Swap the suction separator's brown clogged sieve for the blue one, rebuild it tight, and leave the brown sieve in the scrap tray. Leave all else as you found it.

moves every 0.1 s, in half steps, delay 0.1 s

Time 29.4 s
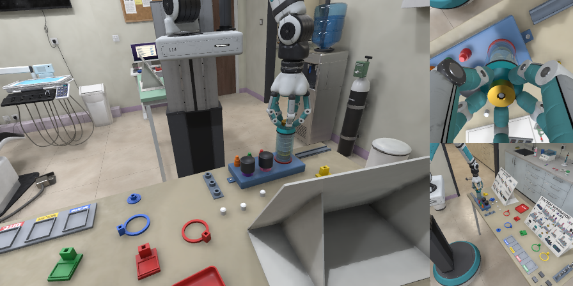C529 R548574405500600500538500408037t500474647i525492646m515521646r484521647l475492646e510426447

R498498502500602500500
R498498502500602500500
R498498502500602500500
R498498500500604500500
R496498501500604498500
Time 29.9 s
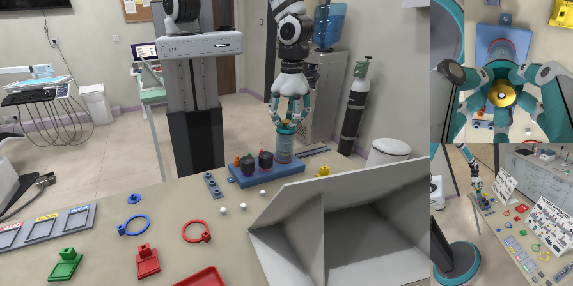C529 R548574405500600500445500416037t500474647i525492646m515521646r484521647l475492646e510426447

R497498503500602498500
R498498502500602500500
R498498502500602500500
R498498502500602500500
R496498501500602500500
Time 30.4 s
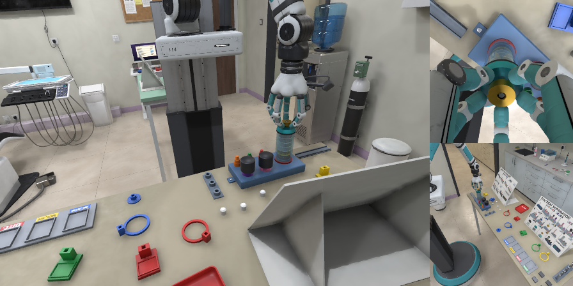C529 R548574405500600500400500499037t500474647i525492646m515521646r484521647l475492646e509426447

R496498501500578500500
R497498503500536500500
R498498502
R498498502498500500500
hold
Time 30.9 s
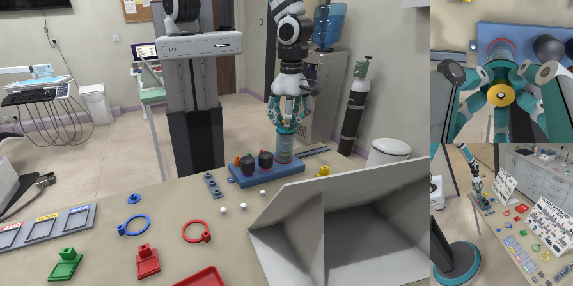C529 R548574405500600500415500552037t500474647i525492646m515521646r484521647l475492646e509426447

R498496500500500500500
hold
hold
Rt500504500i497501500m499497500r502497500l503501500
Rt500506500i496501500m498496500r503496500l504501500
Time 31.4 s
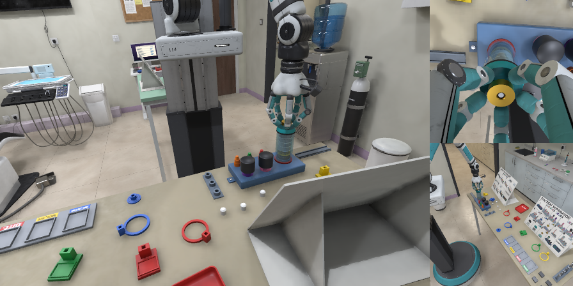C529 R548574405500600500415500552037t500474647i525492646m515521646r485521647l475492646e509426447

R497498503500498500500i496501500m497496500r503496500l505501500
Rt500502499i498501499m498498499r502497499l503501499
Rt500505497i494502497m496495497r505494496l507502497
R498498502500492500500t500506497i493502497m496494497r505493496l507503496
R498498502500456500500t500507497i492502497m495494497r505493496l508503496
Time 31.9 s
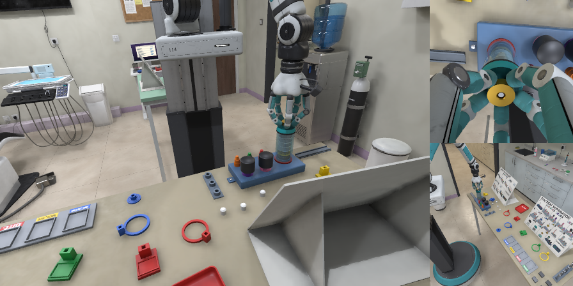C529 R548574405500600500414500551027t500479646i521493646m512517646r488517646l480493646e509426447

R498498502500416500500t500507497i491502496m495493496r505492496l509503496
R497498503500400500500m495492495r506492495l509504495
R497496503500398500500t500508496i489503494m494491494r507490494l511504494
R497496503500398500500t500509496i488503494m493490494r508489494l512505494
R498496502500398500500t500510495i487503493r508489493l512505493
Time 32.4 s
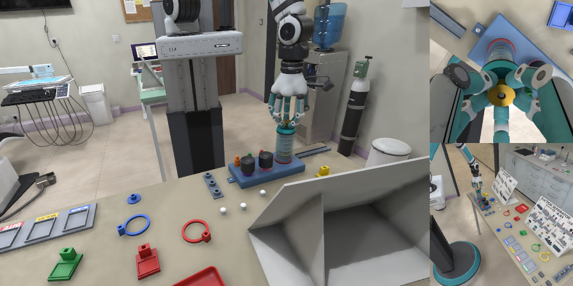C529 R548574405500600500402500482025t500480646i520494646m512516645r488516646l481493646e510426447

R498496502500398500500
R497496503502396500500
R497496503502396500500m493489493
R497496503500398500500
R497496503500398498500
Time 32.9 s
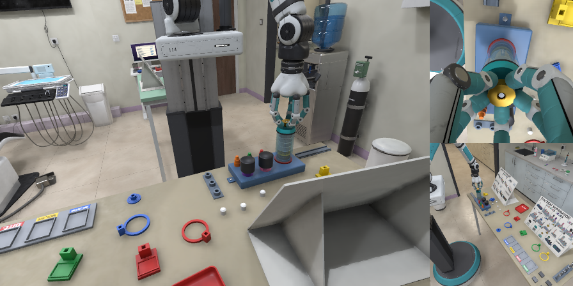C529 R548574405500600500460500408024t500480646i520494645m512516645r489516646l481494645e510426447

R497496503500398500500
R498496502500398500500
R498496502500398500500
R497496503500398500500
R497496503500398500500
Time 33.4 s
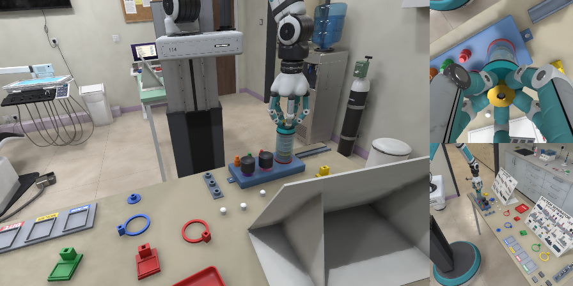C529 R548574405500600500553500415024t500480646i520494645m512516645r488517646l481494645e510426447

R497496503500398500500
R497496503500398500500
R497496503500398500500
R497496503500396500500
R497496503500396500500
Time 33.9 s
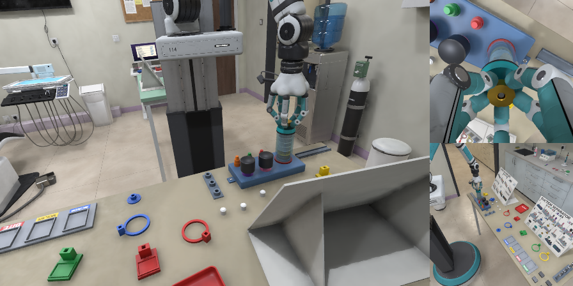C529 R548574405500600500600500496024t500480646i519494645m512516645r488517646l481494645e509426447

R498496502500398500500
R498496502500398500500
R497496503500398500500
R497496503500398500500
R497496503500398500500
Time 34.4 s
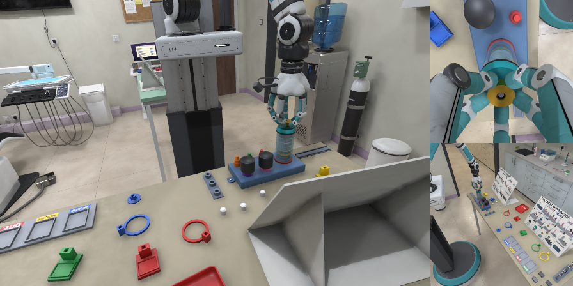C529 R548574405500600500559500581024t500480646i519494645m511516645r488516646l481493646e509426447

R497496503500398500500i488503494m494489494r507488493l512506493
R497496503500420500500
R498496502500462500500
hold
Rt500508496i490502495m495491495r506491495l510505495
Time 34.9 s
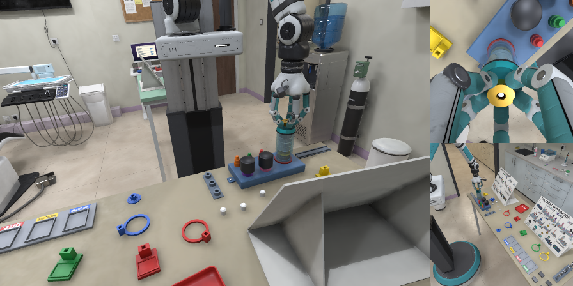C529 R548574405500600500488500599024t500480646i520494645m512516645r488516646l481494645e510426447

Rt500506497i492502496m497493496r504492496l508504496
Rt500503498i496501498m498496498r502496498l504502498
Rt500501500i499500500m499500500r500499500l501500500
R496498501500502498500t500500499i500500499m500501500r500501500l499500500
Rt500500499i500500499r500501500
R498498502500526500500t500499499i501500499m501500499r499500499l499500499
R498498502500566500500t500499500i501500500m501501499r499501499
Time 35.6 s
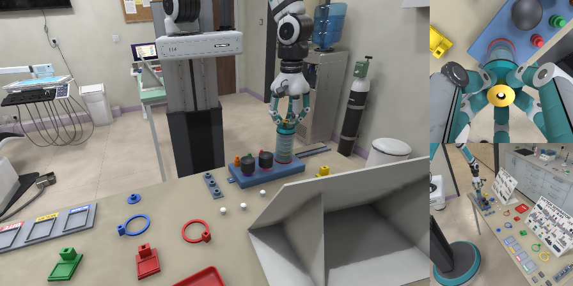C529 R548574405500600500491500600028t500478646i521493645m513517646r487518646l479493646e509426447

R496498501500594500500t500497501i503499501m502503500r498502500l498499500
R496498501500602500500t500497500i502499500
R498498502500602500500t500498500i501500500m501501500
R498498502500602500500t500499500m500501500r499502500l499500500
R498498502500602500500i501500501m500501501l498500500
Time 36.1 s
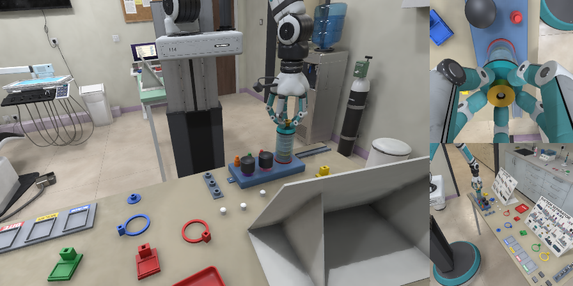C529 R548574405500600500572500570034t500475646i523493645m515520645r486520646l477492646e509426447

R498498500500602500500m501501501
R496498501500602500500i501499501m501501501l498500501
R497498503500602500500r499501501
R498496502500602500500t500499500i501500500
R498496502500602500500i501500500
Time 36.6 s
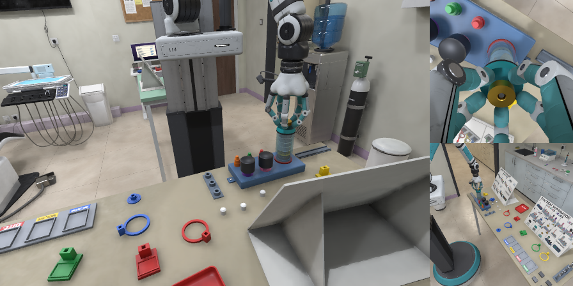C529 R548574405500600500598500480036t500474646i524492646m515521646r485521646l475492647e509426447

R498498500500602500500
R496498501500602500500
R497498503500602500500
R498498502500602500500
R498498502500602500500
